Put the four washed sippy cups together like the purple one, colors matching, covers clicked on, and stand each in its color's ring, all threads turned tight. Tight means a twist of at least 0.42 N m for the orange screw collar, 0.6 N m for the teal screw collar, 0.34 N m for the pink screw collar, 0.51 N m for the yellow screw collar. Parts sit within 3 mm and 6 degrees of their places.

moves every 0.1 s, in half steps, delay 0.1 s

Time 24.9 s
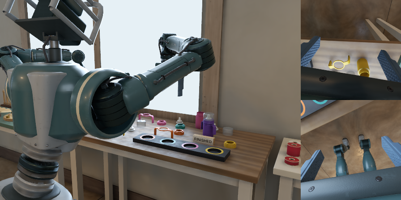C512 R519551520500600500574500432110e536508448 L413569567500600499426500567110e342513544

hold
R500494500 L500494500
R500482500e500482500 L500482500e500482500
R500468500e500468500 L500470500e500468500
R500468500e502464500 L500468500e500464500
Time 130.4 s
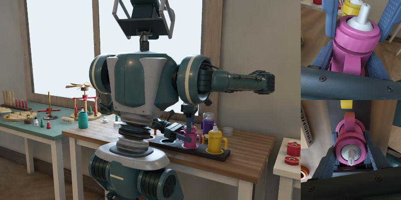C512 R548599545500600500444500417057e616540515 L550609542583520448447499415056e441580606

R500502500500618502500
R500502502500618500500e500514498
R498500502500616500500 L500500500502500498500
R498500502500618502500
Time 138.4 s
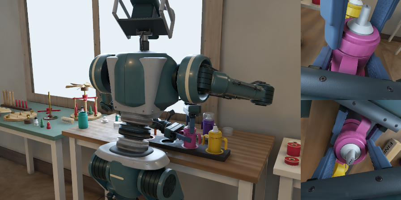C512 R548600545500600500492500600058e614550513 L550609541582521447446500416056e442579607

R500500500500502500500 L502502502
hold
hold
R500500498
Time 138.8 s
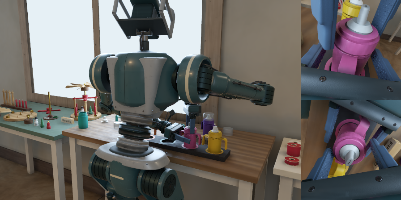C512 R548600546500600500493500600070e615550513 L550609542583521448447499415083e441580606

R500488498 L490500508502500502500
R500470500 L473498517504500506500
R512458512500492500512 L457494526508500510500e454476510
R531456533500482500500 L447490532510500512500
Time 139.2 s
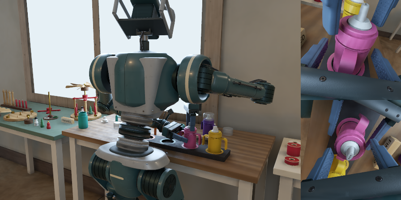C512 R549594546500600500491500600071e615547514 L545609545582526448447500415083e435577608

R550462552500470500500 L447484534511500516500
R565474569500460500500 L449478532511500520500
R575484577500456500500e506476490 L445474534513500523500
R577486581502454500500e504478496 L438472538515500525500
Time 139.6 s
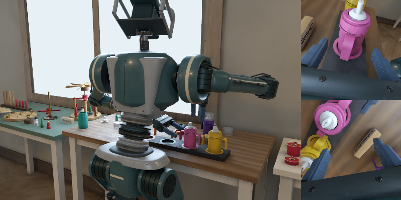C512 R562588560500600500464500593082e617541511 L533604553577542452447500415083e423569609

R577488581502452498500 L424476547515500527500
R577488581502452498500 L404486558515500525500
R569490575500456498500 L391496564515500523500
R559490564502462498500 L389498566513500523500
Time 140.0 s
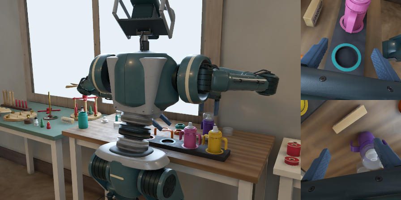C512 R579585577500600499435500576082e617538514 L513601565567561458447500415083e405551608

R548492550502470500500 L387498568513500523500
R535496535500480500500 L387498570513500521500
R519498523500488498500 L387498570513500521500
L387498570513500523500
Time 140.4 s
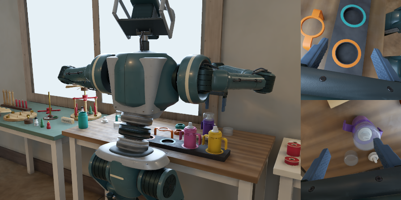C512 R587584585500600500423500564082e615537517 L488600580556575465447500415083e386535593

L385498569513500523500
L385498571515500523500
L385498571515500523500e472470437
L383498573513500523500e478482443
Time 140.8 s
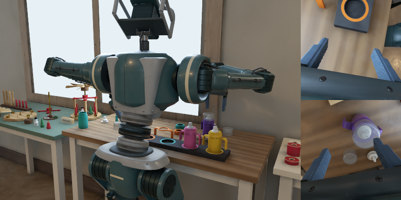C512 R587584586500600500423500563082e615537517 L463599595542587474447500415083e377525577

L385496573513500523500
L383496571513500523500
L383496569513500523500
L385496571515500523500
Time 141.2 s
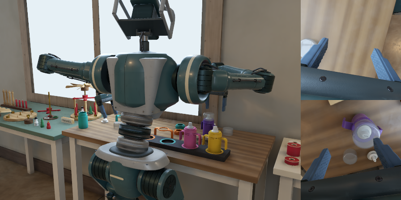C512 R587584586500600500423500563082e615537517 L438598610528595482447500415083e374521568

L383496573515500525500
L383496571515500523500e498498492
L387494570513500523500e498504498
L389494568513500523500
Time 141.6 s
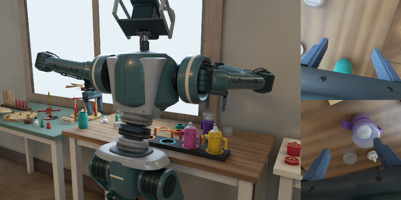C512 R587584586500600500423500563082e615537517 L412596626511599493447500415083e374520566

L406496558511500518500
L430496543509500514500
L459498524508500510500
L484500511
